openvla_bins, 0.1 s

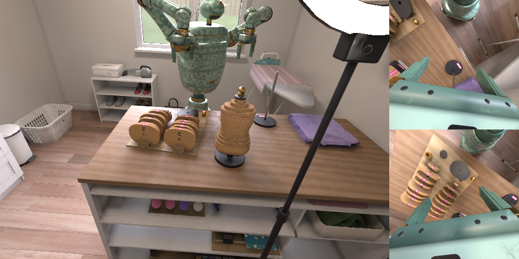R -65 -396 1118, -4 84 54, 76 -32 56, 110. L 309 -455 1231, -5 84 54, 78 -30 55, 110. Base. Camera 1443, 5 -84 -53

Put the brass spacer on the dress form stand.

132 130 129 131 121 120 255 128 128 128 128 128 128 255 128 128 128
